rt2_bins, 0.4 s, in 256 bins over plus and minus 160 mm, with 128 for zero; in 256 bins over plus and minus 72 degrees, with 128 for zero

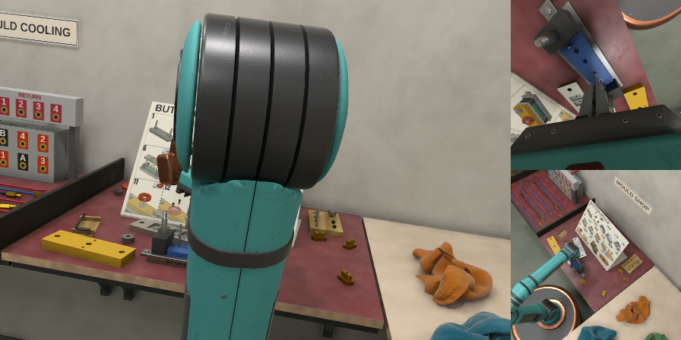R 367 246 89, 1 20 -98, -100 6 0, 3. Base. Camera -396 -253 444, 87 42 -24, 46 -88 11

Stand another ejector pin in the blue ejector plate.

0 128 128 121 128 128 128 255 128 128 128
